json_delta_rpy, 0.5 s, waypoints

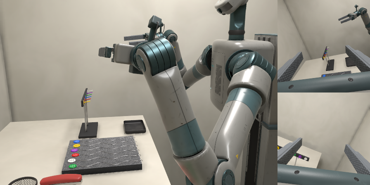R 520 -436 460, 97 24 -7, 25 -95 19, 128. L 512 310 450, 32 -94 -7, -94 -31 -18, 128. Camera 468 1130 529, 0 -97 -23, -100 1 -2

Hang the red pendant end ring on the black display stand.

{"right": {"position": {"x": -0.4, "y": -0.1, "z": 59.2}}, "left": {"position": {"x": -0.6, "y": 0.4, "z": 58.6}, "rotation": {"roll": 0.0, "pitch": -0.1, "yaw": 0.0}}}
